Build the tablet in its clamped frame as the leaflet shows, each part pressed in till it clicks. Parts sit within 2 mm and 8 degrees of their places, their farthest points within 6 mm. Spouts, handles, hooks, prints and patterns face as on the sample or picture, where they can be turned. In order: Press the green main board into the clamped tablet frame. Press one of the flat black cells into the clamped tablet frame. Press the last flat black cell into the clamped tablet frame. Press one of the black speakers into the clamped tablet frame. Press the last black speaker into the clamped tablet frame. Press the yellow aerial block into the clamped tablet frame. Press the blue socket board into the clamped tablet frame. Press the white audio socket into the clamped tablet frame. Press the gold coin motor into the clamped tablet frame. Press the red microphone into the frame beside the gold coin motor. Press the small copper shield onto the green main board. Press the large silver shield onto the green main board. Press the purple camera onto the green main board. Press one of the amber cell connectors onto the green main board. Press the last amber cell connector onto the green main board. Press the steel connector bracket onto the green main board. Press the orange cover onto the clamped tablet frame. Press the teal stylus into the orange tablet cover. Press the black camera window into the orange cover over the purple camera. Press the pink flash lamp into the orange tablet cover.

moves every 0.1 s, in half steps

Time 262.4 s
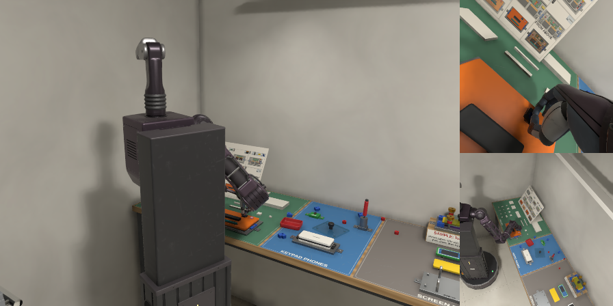C516 R521688640494599490553512584000t515533591i516543592m505536562r492534555l482533550e525630559

R496516498508500497500t500503498i500496498l501500499
R497516500512500493500m500500498r500500498l501500498
R498520497513500490500t500503499m500500497
R496524495511500492500t501506497i501496498r500500497l500500498
R496524495t501509496i501493496m500500497l500500498
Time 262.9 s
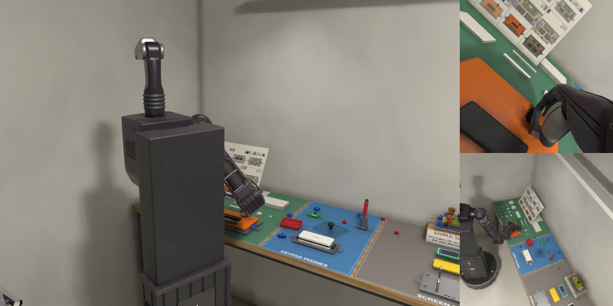C516 R521689641500600501553499585000t515533589i517542589m505536559r492534553l482533548e521632556

Rr500500498
Rm500500497r500500498l501500498
R496520498r500500498
R496510498
R496496498i500493498m500500498r500500498l500500499
R496482498t501504499i500496499m501500500r500501500
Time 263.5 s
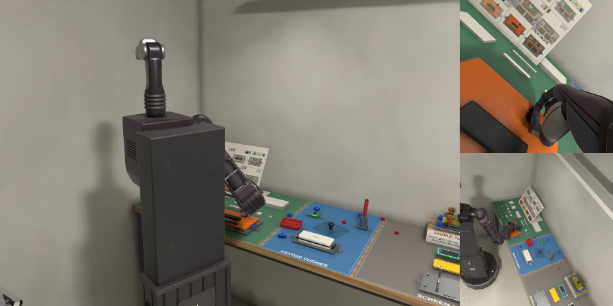C516 R521689641499600500553501585000t515534590i517542590m505536555r492533550l482533545e521632555

R497470500t500498500i499503500m500500504r500500502l500500501
R498474497t500494501i498509501m500500507r500501504l500500505
Rt500494501i498509501
Rr500501503
R498500501m500500501r500500502
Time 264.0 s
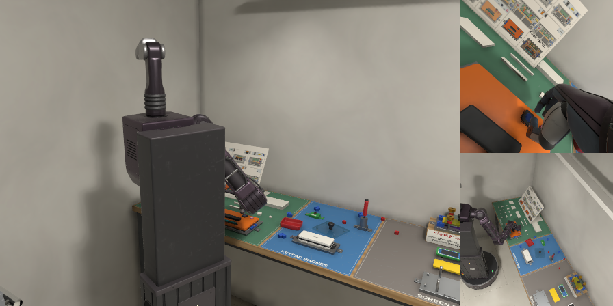C516 R521685640500600500553500585003t515528591i515551591m505536562r492534554l482533549e523631554

R498498501t500495500i499505500
R497488500t499488500i498511500
R499476496
R504460485
R510448470
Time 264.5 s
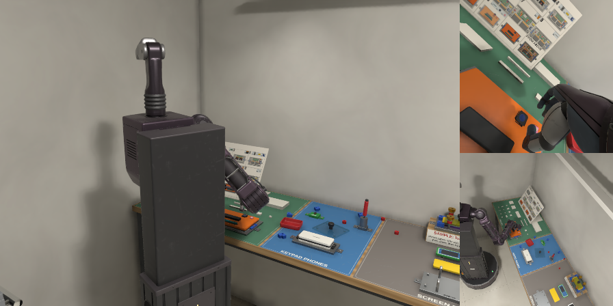C516 R522678638500600500553500585020t514516591i514562592m505536562r492534555l482533550e525630553

R520446447i500501500e532466449
R529448428e531458432
R529460428e522460426
R525472434502502499500e512466433
R518484451e507474450
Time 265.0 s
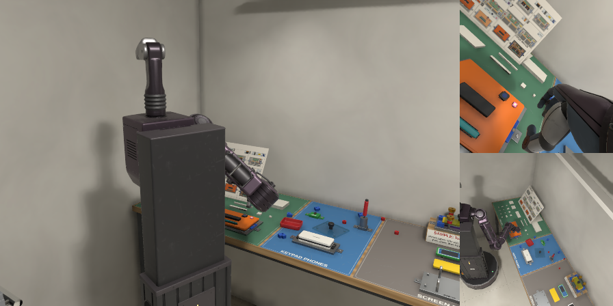C516 R529668621500600501554499584021t514516591i514563592m505536562r492534555l482533550e530620536

R511492472e503484470
R503496488
hold
hold
hold
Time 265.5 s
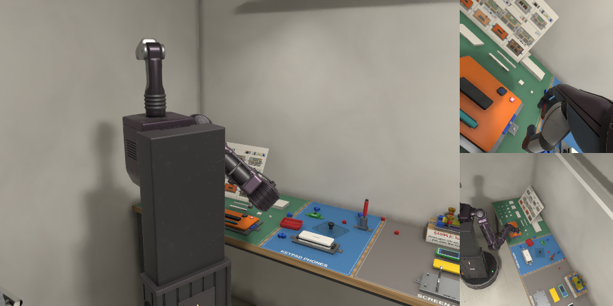C516 R530667618500600501554499584021t514516591i514563592m505536562r492534555l482533550e531618532

hold
hold
hold
hold
hold
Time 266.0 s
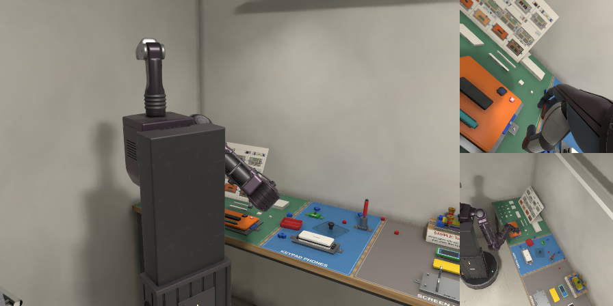C516 R530667618500600501554499584021t514516591i514563592m505536562r492534555l482533550e531618532

done
